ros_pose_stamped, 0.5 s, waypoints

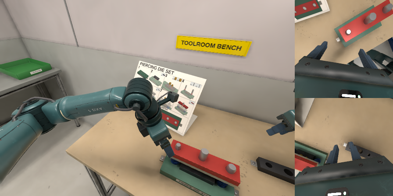R 515 -357 1033, 33 11 -94, 32 -95 0, 34. L 396 29 1031, 20 -30 -93, -85 -53 -1, 98. Base. Camera 116 19 1389, 80 18 -57, 22 -98 0
right_pose: {position: {x: 0.5149, y: -0.3567, z: 1.0332}, orientation: {x: -0.972, y: -0.159, z: -0.173, w: 0.027}}
right_gripper: {position: 0.0337}
left_pose: {position: {x: 0.3957, y: 0.0294, z: 1.0315}, orientation: {x: 0.858, y: -0.479, z: 0.163, w: 0.086}}
left_gripper: {position: 0.0976}
base: {forward: 0.0000, left: 0.0000, turn_left: 0.000}

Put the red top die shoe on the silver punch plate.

right_pose: {position: {x: 0.5148, y: -0.3566, z: 1.0334}, orientation: {x: -0.972, y: -0.159, z: -0.173, w: 0.026}}
left_pose: {position: {x: 0.3924, y: 0.1335, z: 1.0331}, orientation: {x: 0.896, y: -0.407, z: 0.163, w: 0.070}}
